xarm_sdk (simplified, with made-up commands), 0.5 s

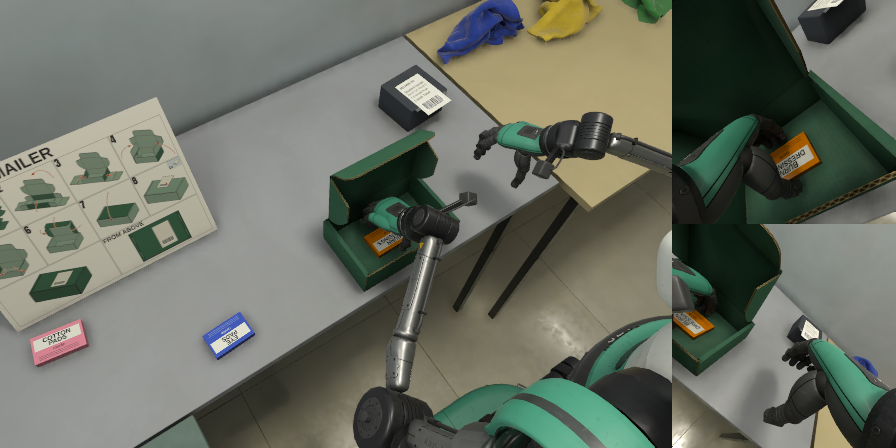R 505 -189 927, 8 3 -100, 97 21 9, 78, tips 15 0 125, 21 93 125, 4 93 125, -12 94 122, -27 92 108. L 536 39 822, 2 0 -100, -100 -4 -2, 65, tips 15 -7 125, 21 -86 126, 4 -86 126, -13 -87 122, -28 -95 107. Base. Camera 124 456 1777, 44 -29 -85, -52 -85 2
right.set_servo_cartesian([505.1, -189.1, 927.0, 175.1, -0.8, 102.0])
right.set_gripper_position(694)
right.move_thumb(14.8, -0.2, 124.6)
right.move_index(20.9, 93.1, 125.4)
right.move_middle(3.6, 93.4, 125.3)
right.move_ring(-12.1, 93.8, 122.0)
right.move_little(-27.3, 92.2, 108.1)
left.set_servo_cartesian([535.8, 39.1, 821.5, -178.7, -0.1, -87.8])
left.set_gripper_position(574)
left.move_thumb(14.5, -6.5, 124.5)
left.move_index(20.9, -86.3, 125.5)
left.move_middle(3.8, -86.3, 125.8)
left.move_ring(-12.6, -86.9, 121.9)
left.move_little(-27.6, -94.6, 107.2)
base.move(0.0, 0.0, 0.0)

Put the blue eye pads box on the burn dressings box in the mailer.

right.set_servo_cartesian([505.2, -189.1, 927.0, 175.1, -0.7, 102.0])
right.move_thumb(14.9, -0.1, 124.6)
right.move_index(21.3, 92.8, 125.3)
right.move_middle(3.6, 93.7, 125.4)
right.move_ring(-12.0, 93.9, 122.0)
right.move_little(-27.9, 94.8, 107.0)
left.set_servo_cartesian([519.5, 45.4, 896.2, -178.2, 0.1, -87.8])
left.set_gripper_position(724)
left.move_thumb(14.5, 1.5, 124.5)
left.move_index(20.9, -95.3, 125.5)
left.move_middle(3.8, -95.3, 125.8)
left.move_ring(-12.6, -95.9, 121.9)
left.move_little(-28.0, -97.5, 105.3)
base.move(0.0, 0.1, 0.0)
